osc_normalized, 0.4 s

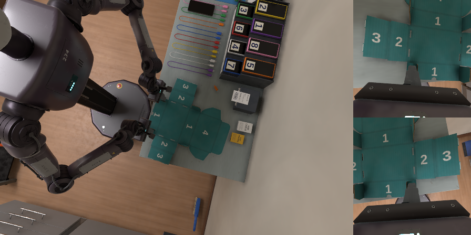R 396 -95 66, 34 8 -94, 0 -100 -8, 0. L 399 97 65, 34 -9 -94, -2 -100 9, 0. Base. Camera 551 -105 1246, -4 11 -99, 94 33 -1

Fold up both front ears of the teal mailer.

[0.002, 0.167, -0.226, 0.167, -0.001, 0.034, 1.00, 0.000, -0.170, -0.226, -0.168, 0.010, -0.037, 1.00, 0.000, 0.000, 0.000]
